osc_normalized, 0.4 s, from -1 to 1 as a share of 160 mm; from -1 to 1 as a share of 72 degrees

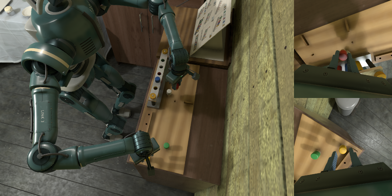R 440 -388 69, 0 0 -100, -71 -70 0, 38. L 505 -25 97, 0 0 -100, -52 -85 0, 24. Base. Camera 543 -554 917, -18 46 -87, 97 24 -7

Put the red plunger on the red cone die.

[0.000, 0.000, 0.000, 0.000, 0.000, 0.000, 0.31, -0.333, 0.180, 0.291, 0.003, 0.001, -0.104, 1.00, 0.000, 0.000, 0.000]
